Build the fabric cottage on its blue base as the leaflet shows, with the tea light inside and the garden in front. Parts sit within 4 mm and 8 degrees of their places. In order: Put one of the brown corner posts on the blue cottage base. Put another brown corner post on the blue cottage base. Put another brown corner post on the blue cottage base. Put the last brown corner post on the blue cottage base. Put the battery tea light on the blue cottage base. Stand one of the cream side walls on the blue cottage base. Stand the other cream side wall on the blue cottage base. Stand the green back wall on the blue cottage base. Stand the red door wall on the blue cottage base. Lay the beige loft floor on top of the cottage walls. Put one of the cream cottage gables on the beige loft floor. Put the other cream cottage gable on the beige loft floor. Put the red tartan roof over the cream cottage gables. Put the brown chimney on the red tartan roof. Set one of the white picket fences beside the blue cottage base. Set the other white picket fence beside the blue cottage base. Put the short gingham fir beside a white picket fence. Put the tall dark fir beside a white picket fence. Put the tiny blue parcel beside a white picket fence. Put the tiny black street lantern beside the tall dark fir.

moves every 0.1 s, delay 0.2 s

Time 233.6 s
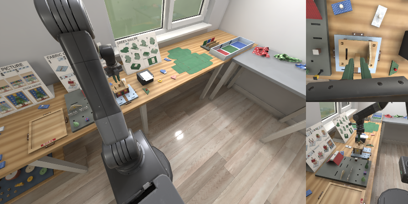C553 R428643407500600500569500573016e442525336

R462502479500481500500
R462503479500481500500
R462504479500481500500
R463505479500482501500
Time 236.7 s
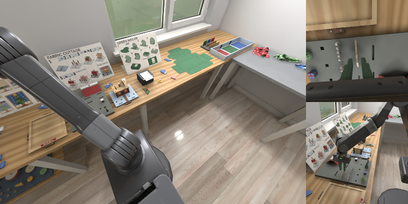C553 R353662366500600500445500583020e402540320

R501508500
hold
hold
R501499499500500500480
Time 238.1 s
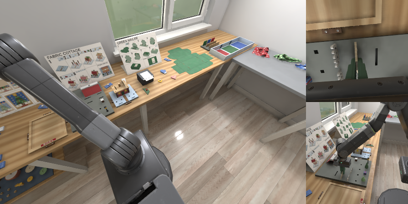C553 R353669366500600500445500583004e399543322

R501492500
R502486501500501500500
R510483504500506500500
R518483508500512500500
R524484512500516500500
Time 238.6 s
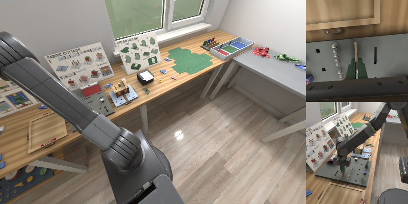C553 R354666367500600500446500584004e402540321

R528486514500518500500
R530488514500518500500
R530488514500518500500
R530490514500518500500
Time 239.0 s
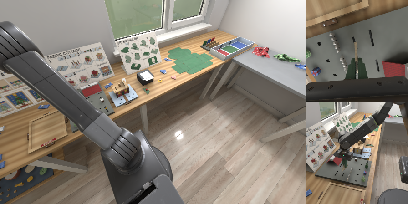C553 R365659372500600500469500595004e410535323

R530490514500518500500
R530491515500518500500
R530491515500517500500
R530492514500517500500
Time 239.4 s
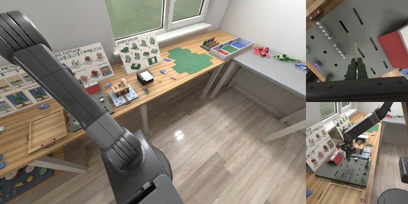C553 R376655378500600500493500600004e416532325

R530492514500518499500
R530492515500518499500
R530493515500518500500
R531493514500518500500
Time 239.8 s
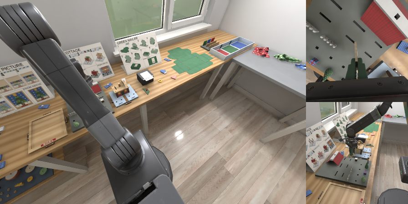C553 R389652385500600500520500598004e423528328

R531493514500517500500
R530494515501517500500
R530495515501518499500
R530495515500518499500
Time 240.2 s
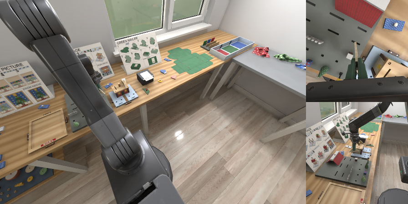C553 R402649392499600500546501589004e431526331

R530496515500518500500
R530498514500518500500
R529499513500517500500
R523502511500513500500
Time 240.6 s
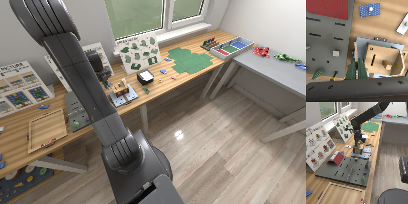C553 R415647399500600500569500572004e437526334

R515505507500509500500
R507504503501505499500
hold
R500499498500500500500
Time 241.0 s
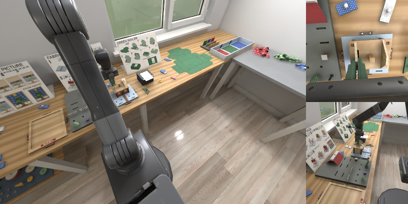C553 R425648404499600499582501557004e441527338

hold
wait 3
R500500499
R499500499
hold
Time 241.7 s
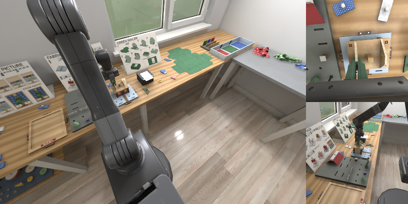C553 R426649404500600500583500555004e441527338

hold
hold
R500502499
R500504498
R500505499
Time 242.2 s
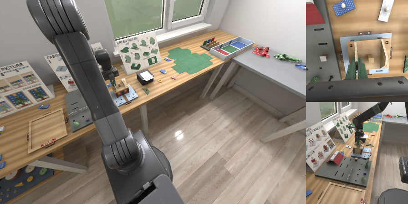C553 R425649404500600500583500555004e441527338

R500505499
R500505499
R500504499
hold
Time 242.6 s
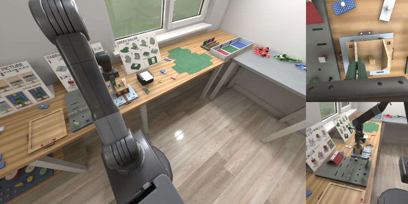C553 R425652404500600500583500555004e440528339

hold
R501500499500500500511
hold
hold
hold
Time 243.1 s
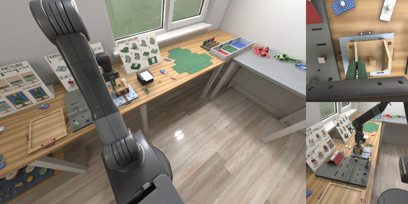C553 R425652404500600500583500556004e440528340

R500497499
R499484500500498500500
R497472500500496500500
R489477501500490500500
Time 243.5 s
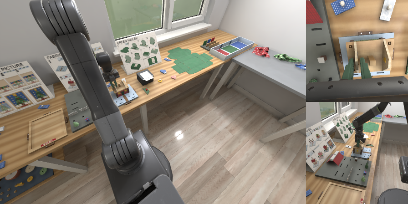C553 R425652404500600500583500555015e440528340

R480489503500484500529
R474496504500481500500
R474498504500481500500
R475500504500481500500
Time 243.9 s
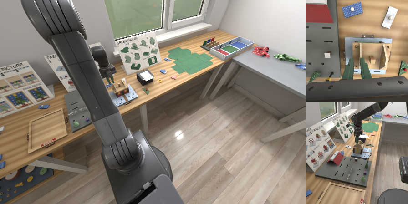C553 R420644405500600500574500567015e440526336

R475501504500481501500
R474502504501482501500
R475503504501482500500
R475503504500481500500
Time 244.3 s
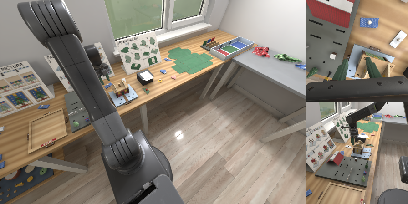C553 R409644407500600500551500586044e434529337

R476504504500481500500
R475504504500481501500
R475504503500481501500
R475504503500482500500
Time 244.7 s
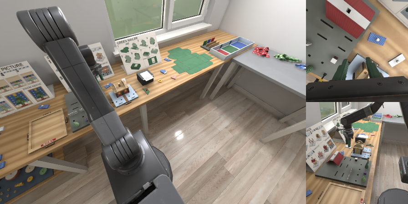C553 R397645409500600500524500597044e428533339

R476505504500482500500
R476506505501481500500
R476507504501481500500
R476507504500482501500
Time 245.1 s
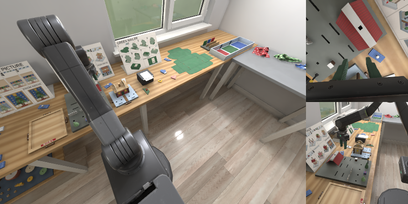C553 R386648411500600500495500600044e422538341

R476507504500482501500
R477509504500481500500
R479511503500482500500
R484511502500485501500
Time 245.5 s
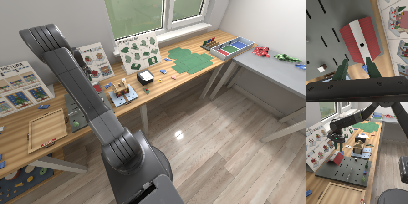C553 R375651413500600500467500594044e415545343

R491509501500489501500
R497505500
R500501500501499500500
hold
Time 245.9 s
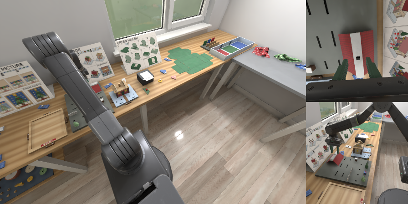C553 R368656414500600499445500584044e410551346

R501499499500500500500
hold
R500501500
R500508501
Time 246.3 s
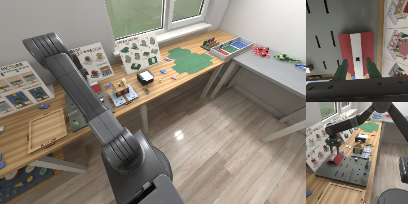C553 R368657414500600500445500583044e410551345

R501515501
R501511500
hold
hold
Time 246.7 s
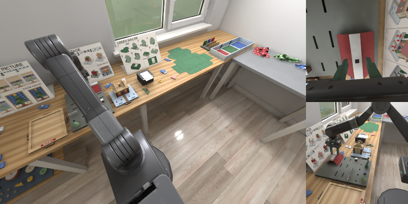C553 R368661414500600500445500583044e409554347

R501499499500500500475
hold
hold
hold
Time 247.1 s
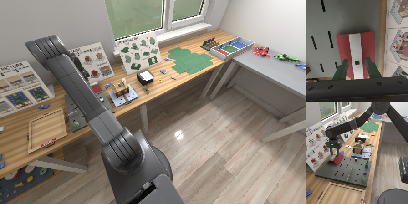C553 R368661414500600500445500583038e409554347

hold
hold
R500499500500500500492
hold
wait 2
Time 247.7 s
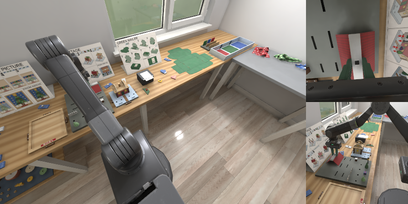C553 R368661414500600500445500583024e409554347

R501496499
R502490499
R509477499
R518465498
R529461497
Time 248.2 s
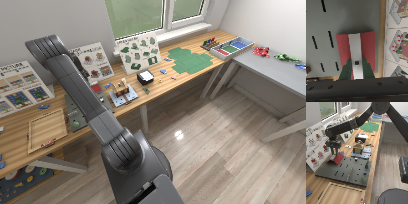C553 R368659414500600500445500583024e409553346

R538464495
R544469495
R546473495
R548477495
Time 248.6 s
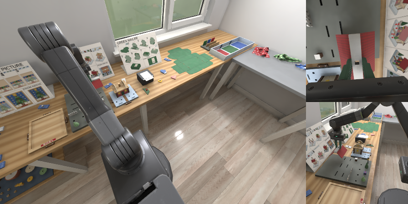C553 R380644413500600500445500584024e419541342

R549479495
R550482495
R551485494
R552489494
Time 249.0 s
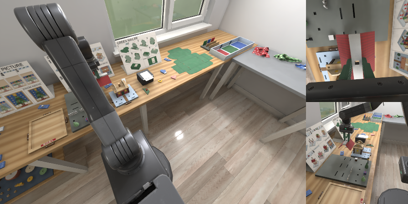C553 R400634412500600500445500583024e432530337

R551495494
R545509495
R536522496
R520527498
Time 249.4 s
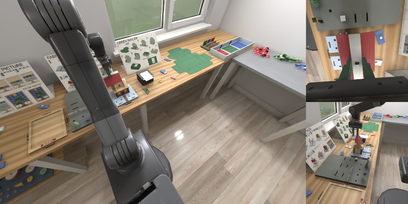C553 R423629410500600500445500583024e444523333

R506524498
R500514498
hold
R500499499
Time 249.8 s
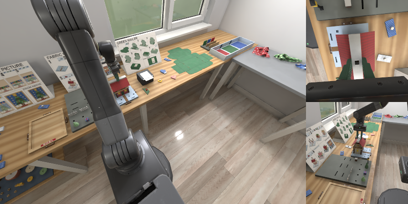C553 R433640409500600500445500583024e446524337

hold
R500500499
R500502499
R500504499
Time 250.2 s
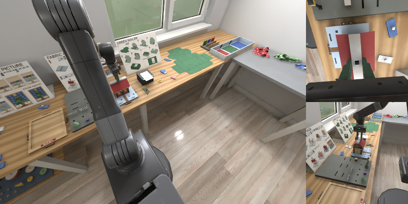C553 R433641409500600500445500583024e446525337

R500505499
R500505499
R500505499
R500504499
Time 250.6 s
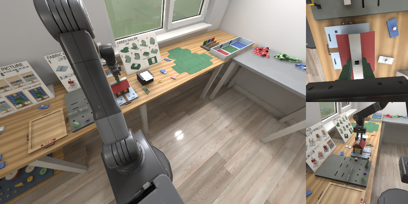C553 R433643409500600500445500583024e445526338

R501502499
hold
hold
hold
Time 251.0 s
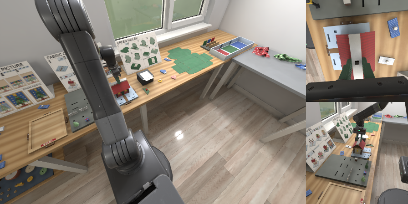C553 R433645409500600500445500583024e445526339

hold
R500500499500499500512
hold
hold
hold
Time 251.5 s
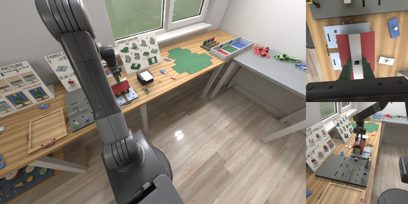C553 R433645409500600500444500583024e445526339

hold
R500499499
R497492497
R493479493
R484478485
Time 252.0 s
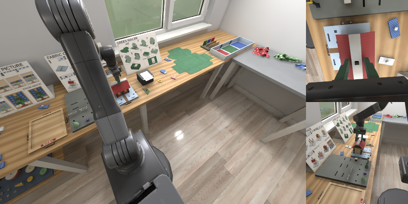C553 R433645409500600500444500583036e445526339

R471490476
R463503470
R462512469
R464519470
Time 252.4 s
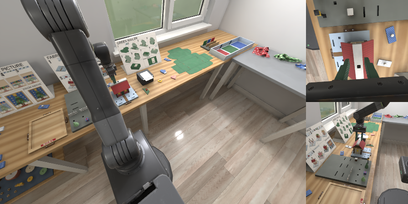C553 R425639403500600500444500583036e443522332

R466524471
R470529474
R475534479
R482534484
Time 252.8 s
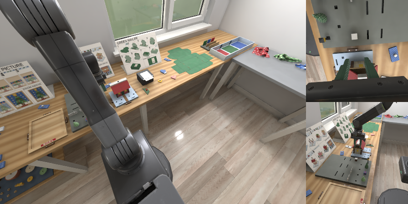C553 R409647389501600500444500583036e435523328

R490529491
R497519496
R500508498
hold
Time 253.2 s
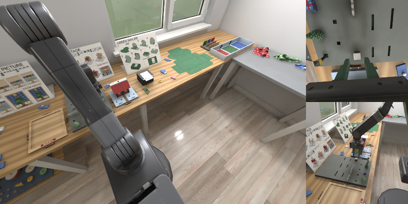C553 R401661383501600500444501583036e425529331

hold
hold
R501507500
R501515501
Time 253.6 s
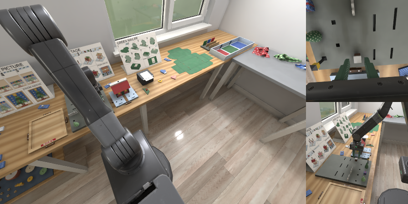C553 R401664382500600500444500583036e424531332

R501516500500501500500
R501512500
R501506499
hold
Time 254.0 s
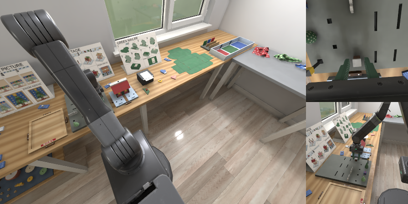C553 R401670382500600500445501584036e421534336

hold
R500499499500500500478
hold
hold
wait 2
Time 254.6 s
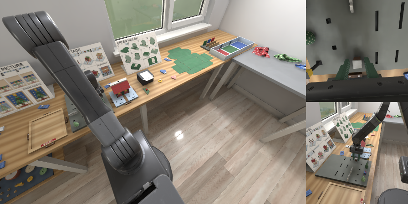C553 R401670382500600500445501584036e421534336

hold
R501495500
R501486500500500500490
R502474500
R503463501
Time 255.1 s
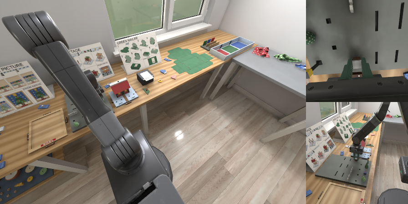C553 R401670382500600500445501583020e422534335

R508456506
R515454511500500500500
R523457517
R528462521
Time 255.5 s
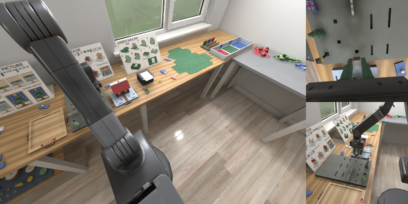C553 R402655384500600500445500583020e429526329

R532468525
R535473528
R538481529
R539489530
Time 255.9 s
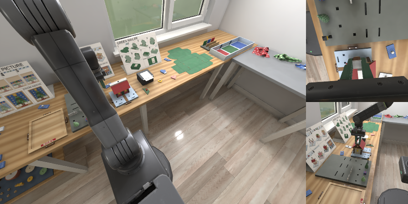C553 R416636395500600500445500583020e442520327

R534499526
R523510517
R512512508
R504506502
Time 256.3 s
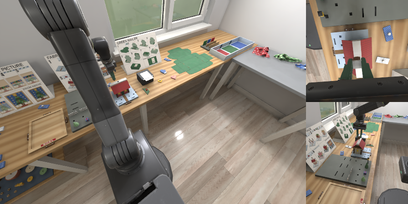C553 R430633406500600499445500583020e446522332

hold
R500499499
hold
R500501499501499501500
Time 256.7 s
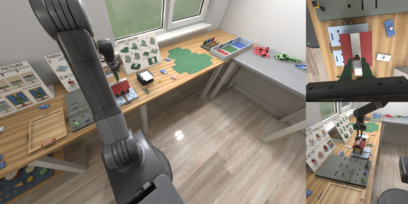C553 R433636409500600500445500583020e447523335

R500503499
R500505499
R500506499
R500507499
R500507499
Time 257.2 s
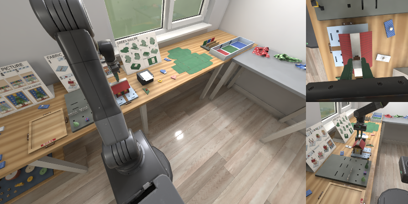C553 R433638409499600500444499583020e447523335

R500506499
hold
hold
R501500499501500500511
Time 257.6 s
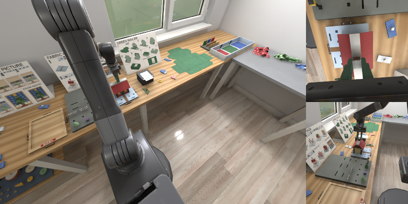C553 R433641409499600501444499583020e446525337

hold
hold
hold
R500500499
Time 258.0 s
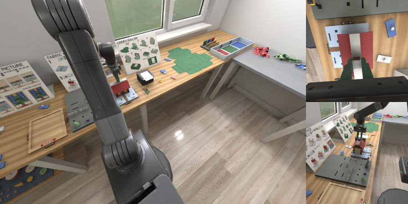C553 R433641409499600501444498583020e446524337

hold
R499497498
R497486496
R492477493500500500491
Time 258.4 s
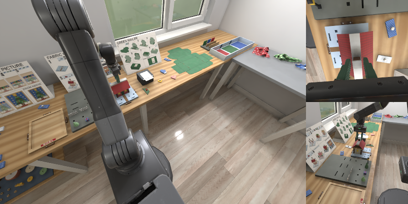C553 R433641409499600501444499583031e446524337

R479484484
R466498475
R461507471
R461510470
